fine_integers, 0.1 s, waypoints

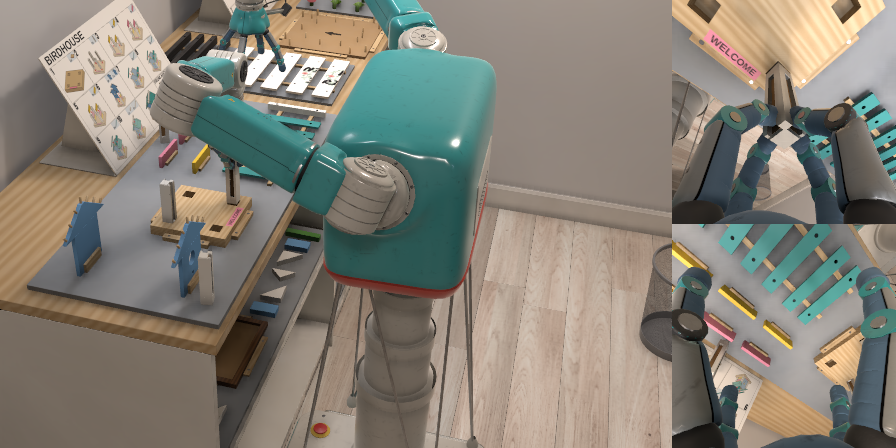R 428 -310 245, 0 1 -100, 0 100 1, 126, tips 0 -73 123, 72 0 123, 0 72 123, -72 0 123. L 386 -79 134, 0 -10 -99, 100 1 0, 11, tips 0 12 121, 12 0 122, 0 -13 121, -12 0 122. Base. Camera -193 1414 1083, 19 -80 -57, -97 -26 4
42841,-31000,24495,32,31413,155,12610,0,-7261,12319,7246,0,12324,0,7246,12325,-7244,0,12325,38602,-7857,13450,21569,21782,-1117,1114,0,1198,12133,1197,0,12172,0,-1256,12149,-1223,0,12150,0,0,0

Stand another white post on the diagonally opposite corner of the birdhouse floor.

42835,-30912,24440,126,31325,81,12610,0,-7253,12323,7235,0,12329,0,7235,12329,-7235,0,12329,38634,-7865,12507,21570,21818,-1122,0,0,-918,10683,-1925,0,9630,0,1875,9636,1860,0,9672,-4,-3,4
